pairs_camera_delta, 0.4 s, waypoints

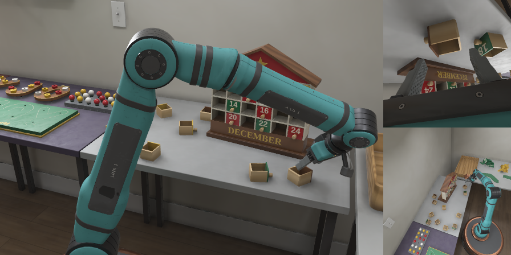R 358 107 1156, -30 47 83, -88 20 -43, 70. Base. Camera 671, 1 -90 -43

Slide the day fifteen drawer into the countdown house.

position x=-13 y=+32 z=+44 rotation rx=-0.6 ry=-1.7 rz=-1.1 | base forward=+0 left=+0 turn_left=+0.0
